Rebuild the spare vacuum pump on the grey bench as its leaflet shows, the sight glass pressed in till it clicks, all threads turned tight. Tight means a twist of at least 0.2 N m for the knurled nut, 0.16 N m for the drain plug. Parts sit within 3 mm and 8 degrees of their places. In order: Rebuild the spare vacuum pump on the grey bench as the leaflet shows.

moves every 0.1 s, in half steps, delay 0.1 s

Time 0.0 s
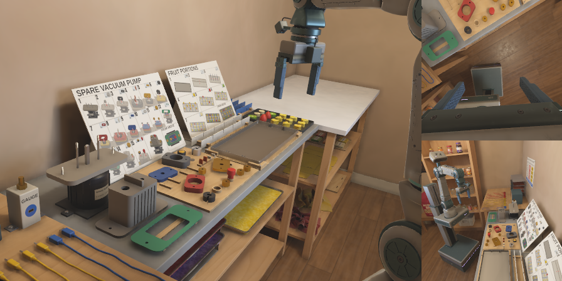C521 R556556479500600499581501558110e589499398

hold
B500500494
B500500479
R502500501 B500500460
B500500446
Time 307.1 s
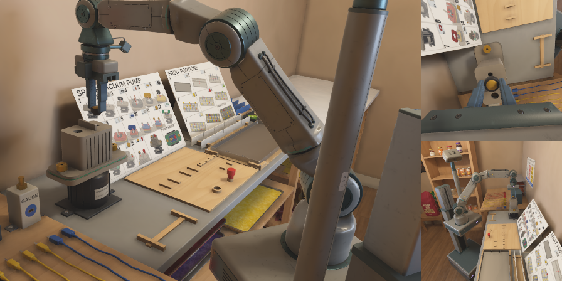C521 R430576482500600500583500444028e509522443

R468504453499490502500
R484518474499494502500
R495520491
hold
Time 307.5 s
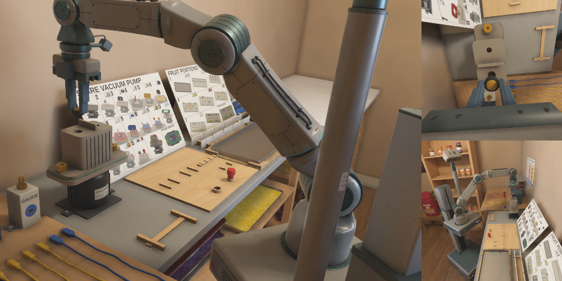C521 R425577474500600500586500449028e506524441

hold
hold
hold
hold
R500516500
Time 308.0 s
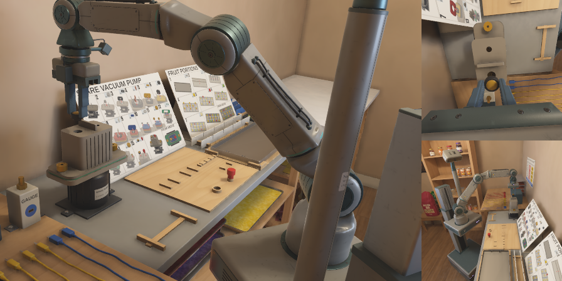C521 R425578474500600500586500450028e506524441

R500530500498500499500
R500534500e492508494
R501528503e493506492
R500520500500500500500e496504496
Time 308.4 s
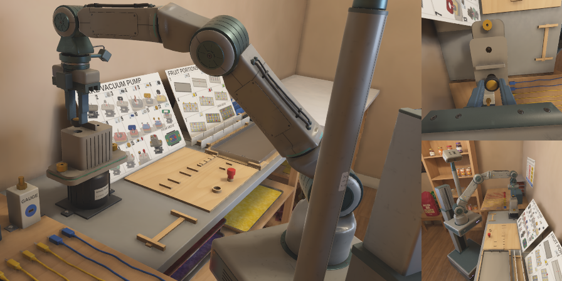C521 R425584474501600499586499450028e505525440

R500514500
hold
hold
hold
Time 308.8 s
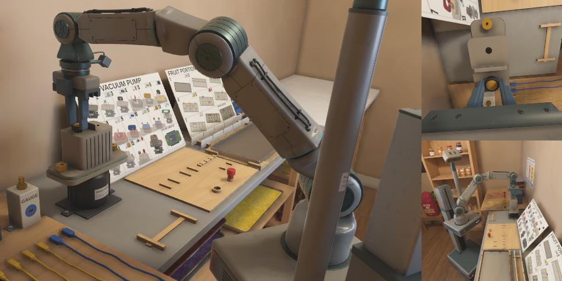C521 R425586474501600499586499449028e505526440

R500502500500500500510
R500502500500500500507
hold
R502500501
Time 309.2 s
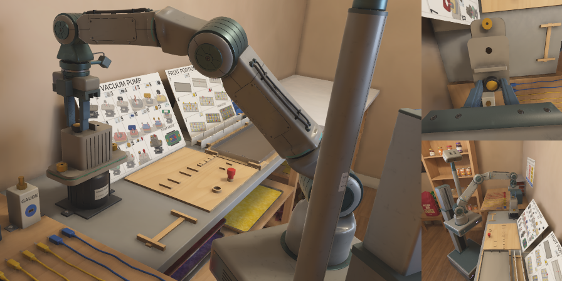C521 R425586474501600499586499449035e505526440

R502494501
R500484500
R500480500
hold
hold
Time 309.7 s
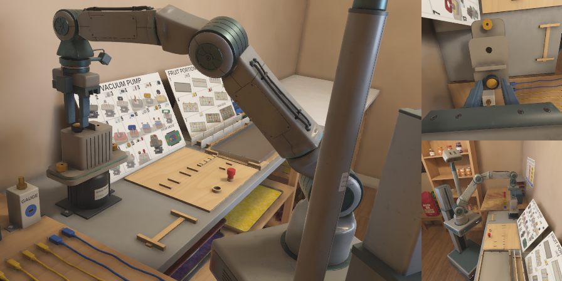C521 R425584474501600499586499449035e506525440

hold
R500500500500500500464
hold
hold
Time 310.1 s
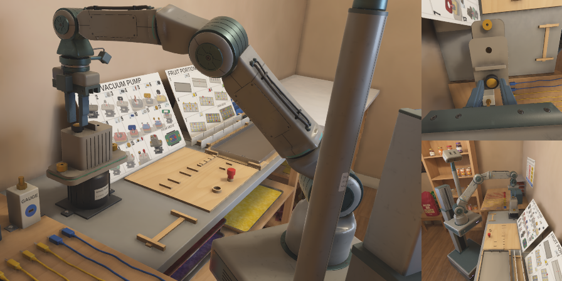C521 R425584474501600499586499449000e505525440

hold
R502504501
R502514501
R500520500
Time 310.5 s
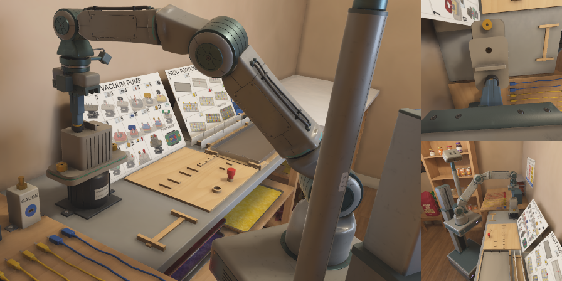C521 R425585474501600499586499449000e506525440

R499522497
R498526499
hold
R498512499
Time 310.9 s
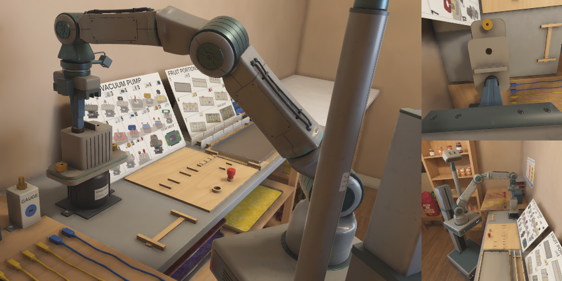C521 R425586474500600499586500449000e505525440

R498508499
R498502499
R498496499
R499492497
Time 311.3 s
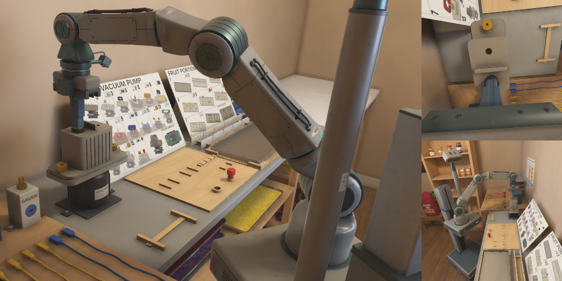C521 R425586474501600499586499449000e505526440

hold
hold
hold
R502500501500500500538
hold
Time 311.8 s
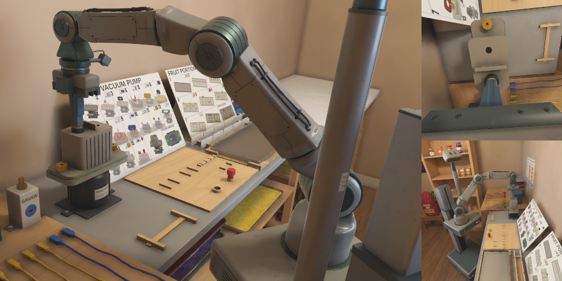C521 R425585474501600499586499449000e506525440

hold
hold
R500500500
R500508500
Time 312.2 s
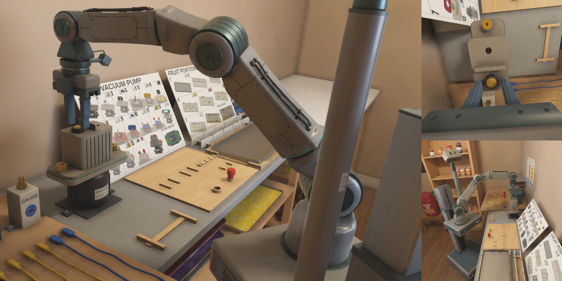C521 R425585474501600499586499449038e506525440

R500516500
hold
R500504500
hold
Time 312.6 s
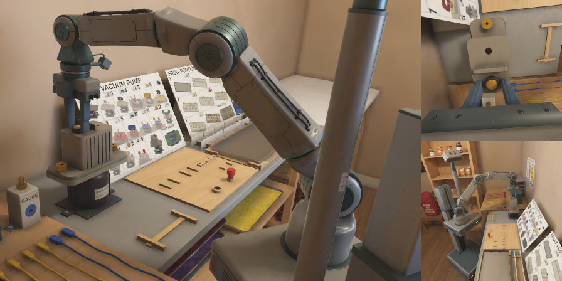C521 R425587474501600499586499449038e505525440

hold
R500500500500500500462
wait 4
R500496500
hold
hold
R500496500500500500510
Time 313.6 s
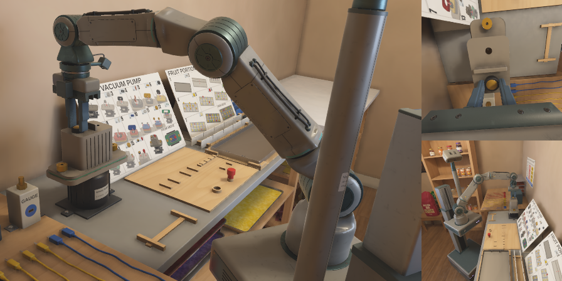C521 R425587474501600499586499449028e505526440

R500496500500500500509
hold
hold
R502496501
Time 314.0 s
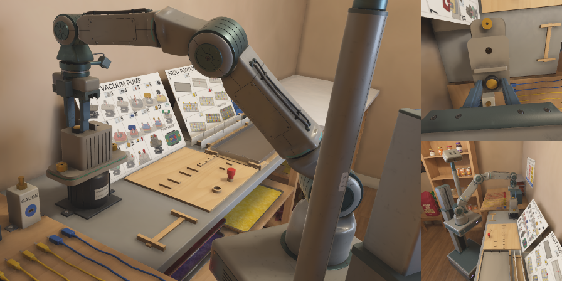C521 R425587474501600499586499449037e505526440

R505480503500498500500
R514464507500496500500
R541462520500488500500
R572476535500478500500
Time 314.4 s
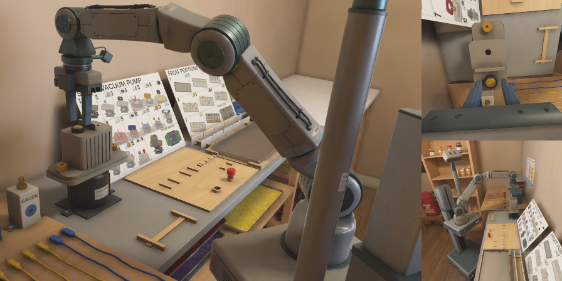C521 R428581476501600499588499453037e508523441

R593496546500470500500
R599512549500468500500
R600524550500468500500
R600530551500468500500
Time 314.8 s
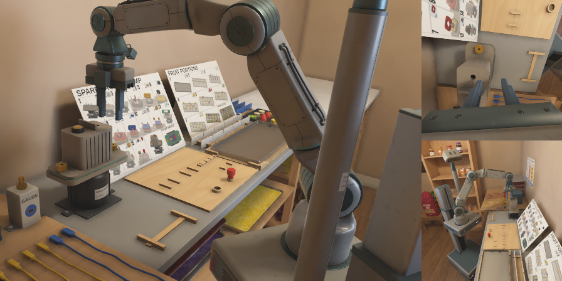C521 R448583486501600499596499473037e523512443

R600534550500470500500
R599536549500470500500
R597540548500470500500
R597542548501468498500
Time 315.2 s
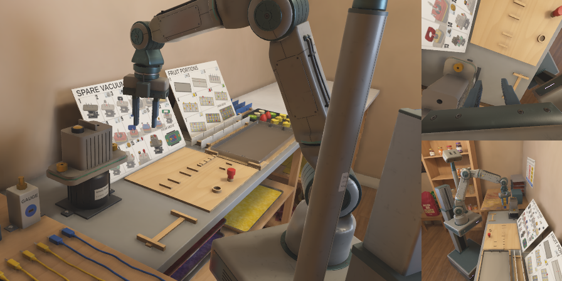C521 R468591496500600499600500495037e535506446

R595544547501470498500
R595544547500470500500e529488510
R594546549500470500500
R593548546500470500500
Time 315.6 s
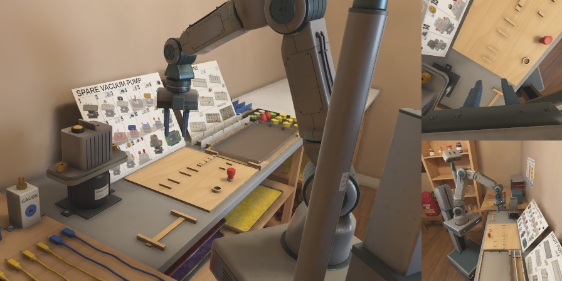C521 R488600506500600499598500518037e542503449

R593550546500470500500
R593552546500470500500
R591552547503472499500
R589554546503472499500
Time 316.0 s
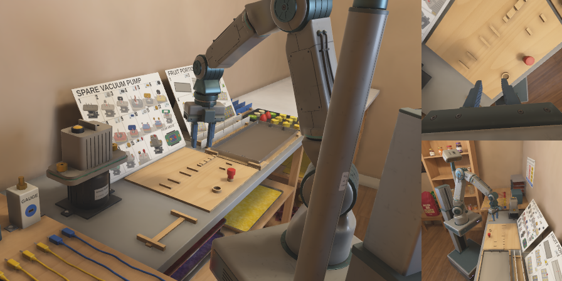C521 R505610515500600499593501536037e545503452

R586554543500472500500
R579554539500474500500
R566550533500480500500
R552544526501484498500
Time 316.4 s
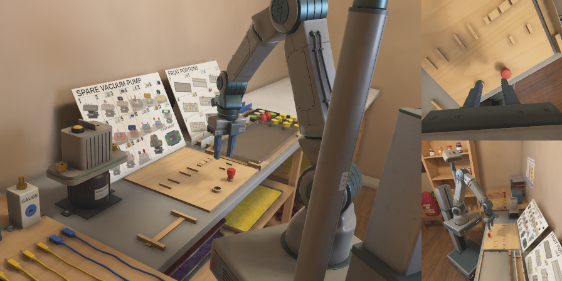C521 R523622524500600499584501554037e545505462

R534536517502490501500
R520528510502494501500
R509516504500496500500
hold
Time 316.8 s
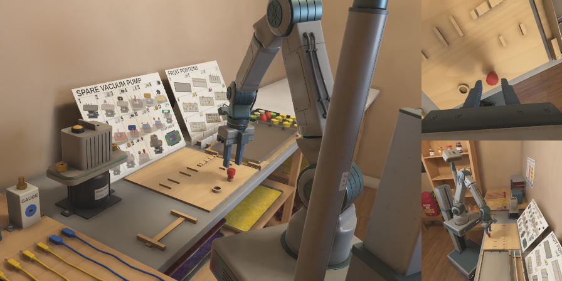C521 R528628527499600499581501559037e544507467

hold
hold
R500512500
R500524500
R500528500
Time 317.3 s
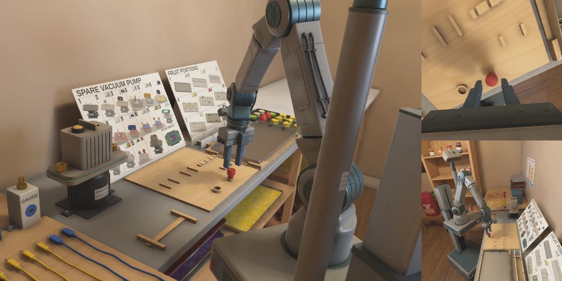C521 R528630527500600499581501559037e543508468

R500522500
R498512499
hold
R500500500
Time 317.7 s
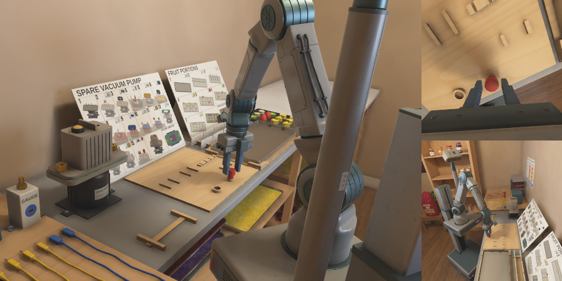C521 R528634527500600499581501559037e542509470

hold
R500500500500500500463
hold
hold
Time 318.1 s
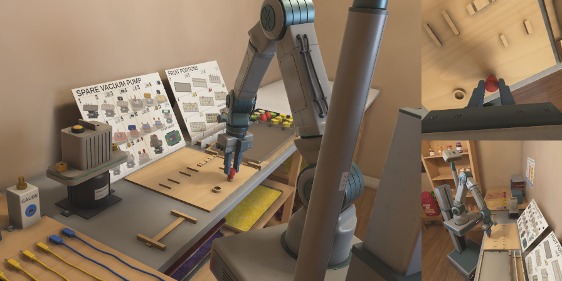C521 R528634527500600499581501559026e542509470

hold
R502496501
R500480500
R496460498500498500500
R476444490500486500500
R453436481501472498500
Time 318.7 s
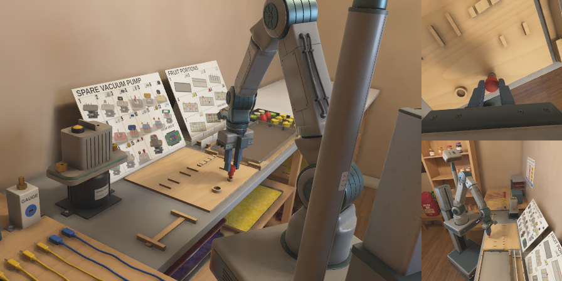C521 R528628526500600499580501560026e545506466

R433434473501462498500
R422436468500454500500
R417438465500450500500
R415440465500448500500
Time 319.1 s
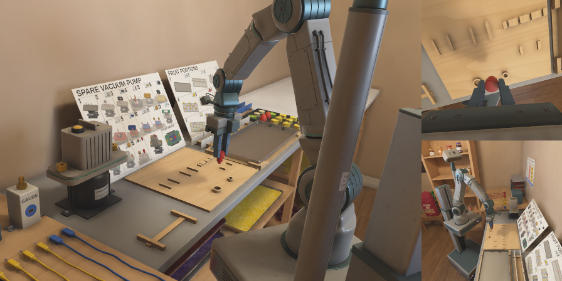C521 R513615521500600500559500580026e548503458

R413442464500448500500
R412444465499448502500
R410446465497448501500e482504487
R410448465500448500500
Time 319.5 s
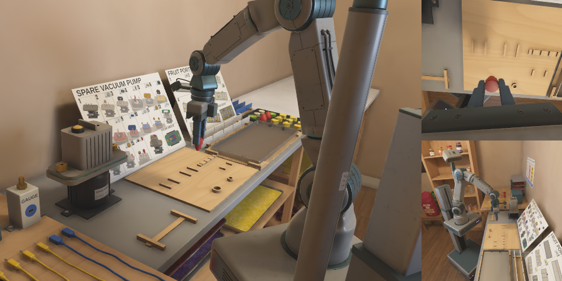C521 R495603513500600500526500597026e546503454

R409448464500446500500
R410448465500446500500
R410450465500446500500
R409452464500446500500
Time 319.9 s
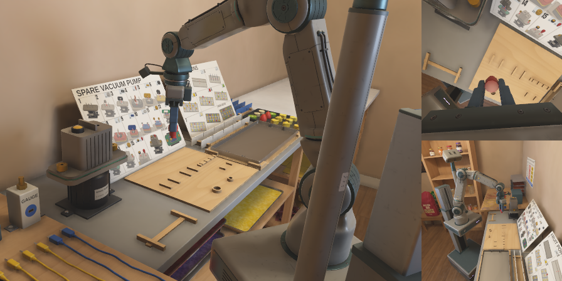C521 R477592506500600500487500599026e541505453

R409452464500446500500
R409452464499446502500
R409454464499446502500
R409456464500446500500
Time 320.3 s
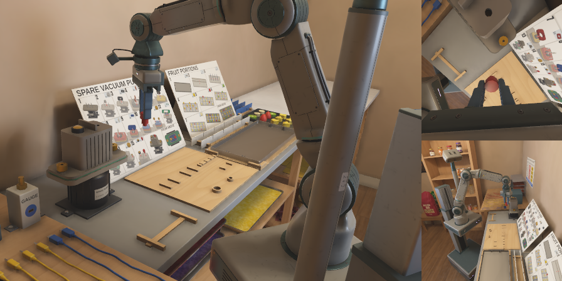C521 R458582498500600499450501586026e532509455

R410462465500448500500
R417468465500450500500
R429478472499456502500
R440490477499464502500
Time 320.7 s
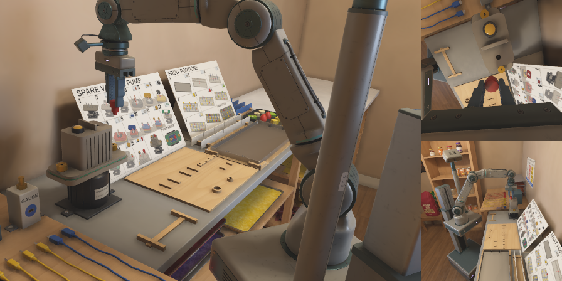C521 R440574490501600499422501562026e520517457

R462506486500478500500
R481516493500490500500
R495512497
hold
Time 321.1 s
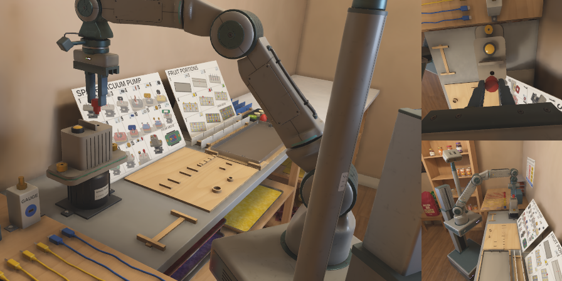C521 R433575487501600499414501550026e515520458

hold
R502500501
R502502501
R502514501
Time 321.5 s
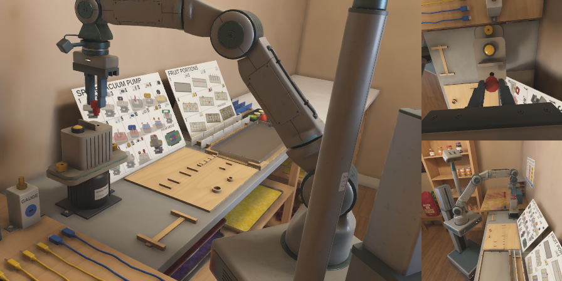C521 R433576488501600499414501551026e515520458

R502524501
R502528501503500499500e497500492
R501526503e495500491
R500522500
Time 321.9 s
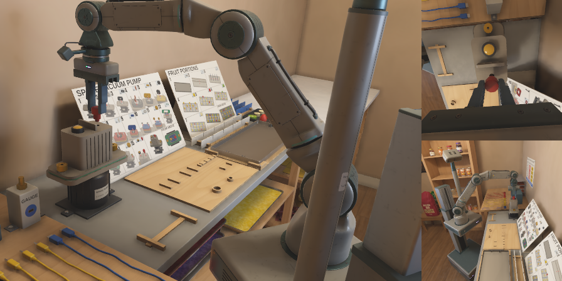C521 R433581488501600500414501551026e515520457

R500516500
hold
R500504500
hold
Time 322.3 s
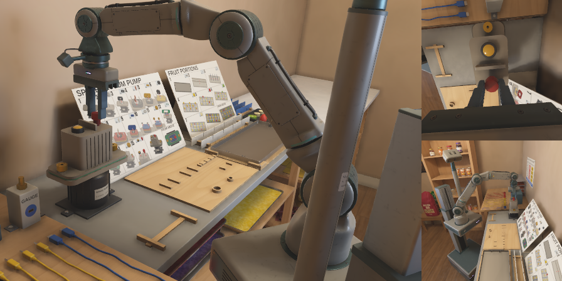C521 R433583488501600500414501551026e515520457

hold
R500500500500546500500
R502500501500594500500
R502500501499618502500
R502500501501620503500
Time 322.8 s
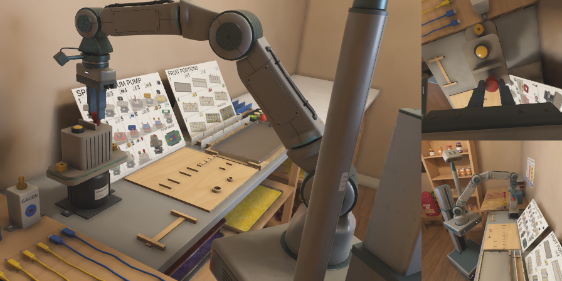C521 R433583488501600500442501582026e514520455

R502500501502620501500
R502500501500620500500
R502500501500620500500
R503500499500620500500e490502475
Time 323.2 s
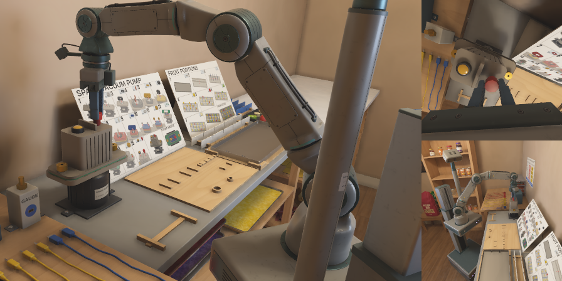C521 R433583488500600499514501599026e513520452

R501500498500618500500
R501500498500618500500
R500500500500620500500
R500498500500620500500
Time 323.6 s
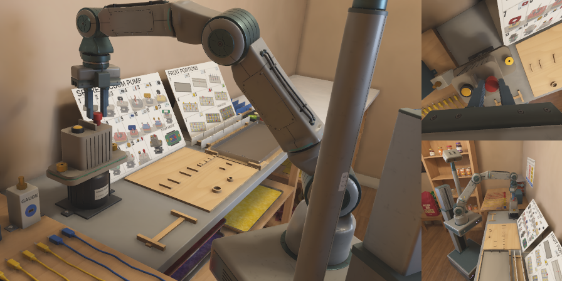C521 R433583488500600500589500545026e511521447

R500498500500620500500
R500498500502618501500
R500498500502618501500e486508475
R500498500500620500500
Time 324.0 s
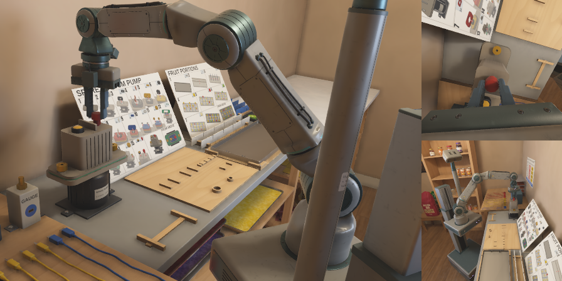C521 R433583488500600500593500462026e508523443

R500498500500620500500
R500498500500620500500
R500498500500620500500
R500498500502612501500
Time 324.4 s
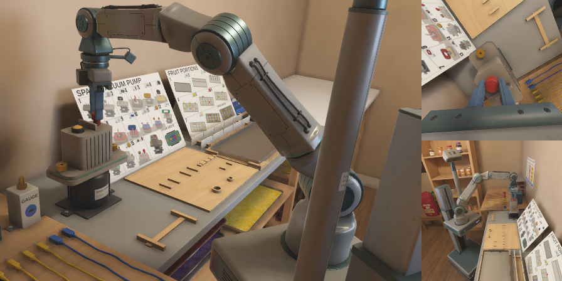C521 R433583488501600500542499409026e506524440

R500498500502572501500
hold
R500498500500504500500
hold
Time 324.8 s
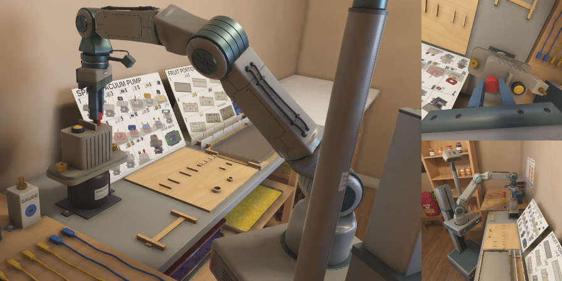C521 R433583488501600500489500401026e505526438

hold
R500498500500500500510
R500498500500500500507
hold
hold
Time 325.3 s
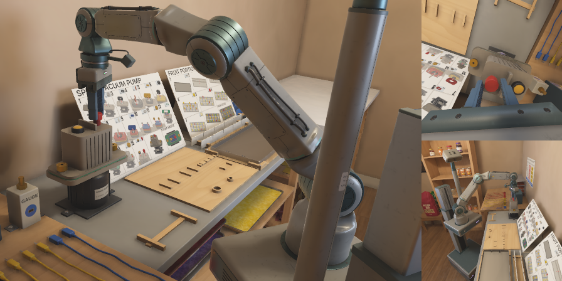C521 R433583488501600500490500401033e505526438

R502500501500492500500
R502500501500452500500e504498502
R502500501500408500500
R500500500500384500500
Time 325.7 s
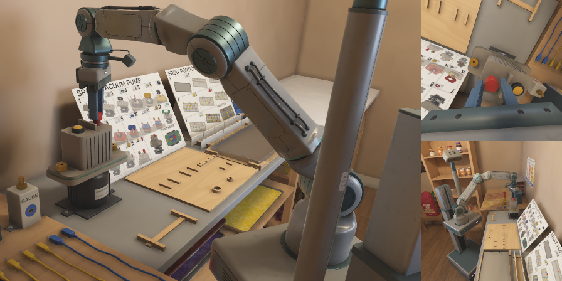C521 R433583488501600500503500400033e505525438

R502500501500380500500
R500500500500378500500
R500498500500378500500
R500500500500380500500
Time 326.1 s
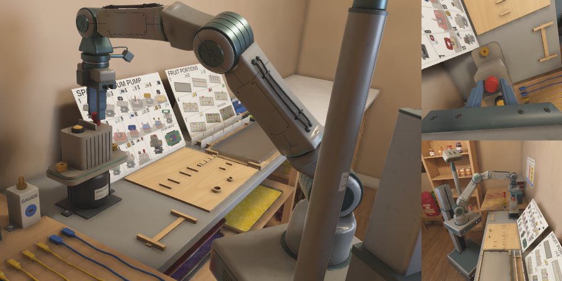C521 R433583488500600500583500445033e509523443

R502500501500380500500
R502500501500378500500e508494515
R500498500498378499500
R500500500500380500500
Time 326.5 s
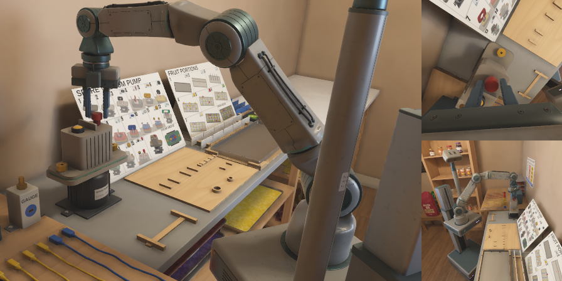C521 R433583488500600500598500517033e511521446

R500500500500380500500
R502498501500380500500
R500500500500378500500
R500500500500378500500
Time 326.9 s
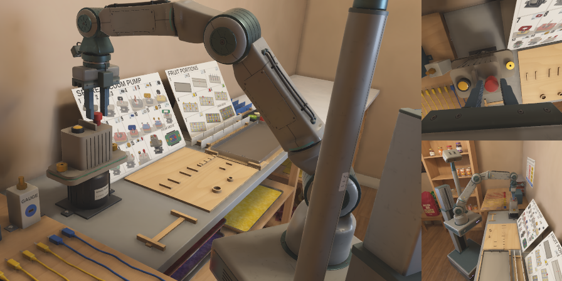C521 R433583488500600500550500586033e512520450

R500500500500378500500
R500500500500380500500
R500500500500380500500e505500513
R501498498500380500500
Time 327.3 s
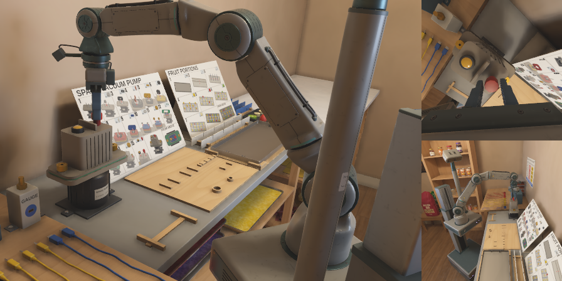C521 R433583488500600499456501590033e514520456

R501500498500378500500
R502500501500378500500
R501500503500380500500
R500500500500380500500
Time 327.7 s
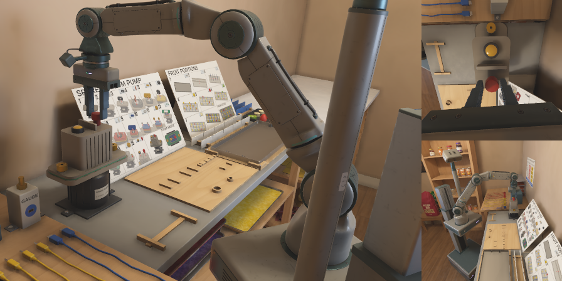C521 R433583488501600499406501535033e515520459

R500500500500380500500
R500500500500378500500
R500500500500386500500
R500500500500428500500
